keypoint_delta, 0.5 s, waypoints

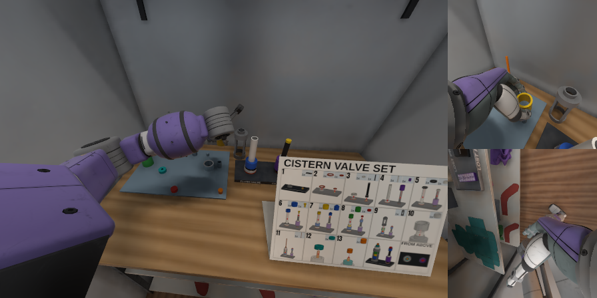R 121 660 -102, -75 12 65, 21 97 6, 96, tips 15 -12 123, 21 106 124, 4 106 125, -13 107 122. L -13 339 502, 35 85 39, 74 0 -67, 32, tips 15 -22 124, 24 -70 125, 6 -70 125, -10 -43 58. Base. Head 35 37. Camera 1337, 0 61 79, 100 0 0

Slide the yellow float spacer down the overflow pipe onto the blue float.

R500500500t500500500i500500500m500500500r500500500 L583453483502500480538500473t501494499i500503500m500504499r500500500 B500500500
